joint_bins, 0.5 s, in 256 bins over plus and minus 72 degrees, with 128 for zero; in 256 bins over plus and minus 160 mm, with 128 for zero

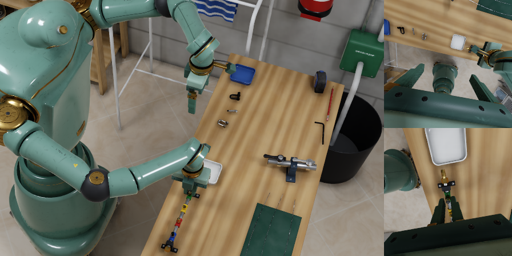R joints 94 19 -87 70 117 -107 -8, 595 -113 67, 0 0 -100, 100 5 0, 15. L joints 125 11 -90 65 158 -131 104, 549 60 322, 0 0 -100, 0 -100 0, 110. Torso joints 266. Camera 852 -1024 1656, -17 58 -80, 94 34 4

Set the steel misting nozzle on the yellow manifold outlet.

128 128 128 128 128 128 131 0 128 128 128 128 128 128 128 255 128
